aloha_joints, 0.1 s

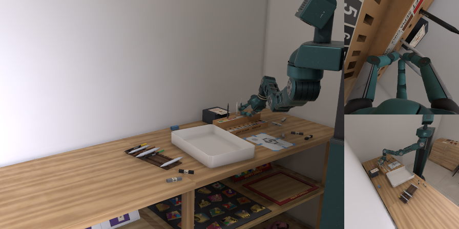R joints 55 59 47 12 -93 -43, 560 -498 102, 83 -16 -54, 53 -10 84, 8, tips 0 -16 152, 10 6 154, -8 5 153. Torso joints 562. Base. Camera -366 1491 747, 55 -78 -30, -81 -58 0
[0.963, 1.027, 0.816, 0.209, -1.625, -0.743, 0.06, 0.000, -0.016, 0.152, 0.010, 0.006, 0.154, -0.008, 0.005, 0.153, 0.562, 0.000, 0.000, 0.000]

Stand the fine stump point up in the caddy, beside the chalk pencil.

[0.963, 1.025, 0.802, 0.208, -1.610, -0.746, 0.00, 0.000, -0.016, 0.152, -0.004, -0.002, 0.146, 0.005, -0.003, 0.145, 0.562, 0.000, 0.000, 0.000]
